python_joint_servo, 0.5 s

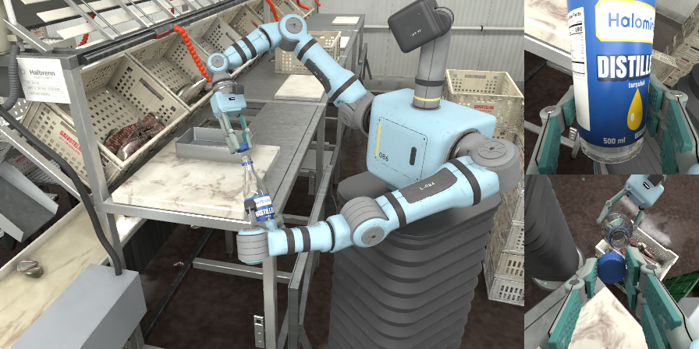R joints -21 139 90 3 71 -111, 392 -273 242, 6 65 -75, 99 4 12, 30. L joints 64 -18 28 55 -110 103, 410 -113 73, -53 -72 -45, -85 45 29, 64. Torso joints 490. Camera 838 664 708, -42 -77 -48, -87 49 -3
right.servo_j([-0.374, 2.427, 1.569, 0.051, 1.233, -1.932])
right.gripper.move(0.030)
left.servo_j([1.114, -0.314, 0.496, 0.962, -1.921, 1.791])
left.gripper.move(0.064)
torso.move(0.490)

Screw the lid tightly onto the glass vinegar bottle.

right.servo_j([-0.368, 2.417, 1.564, 0.081, 1.248, -1.955])
right.gripper.move(0.000)
left.servo_j([1.116, -0.320, 0.495, 0.896, -1.951, 1.809])
left.gripper.move(0.054)
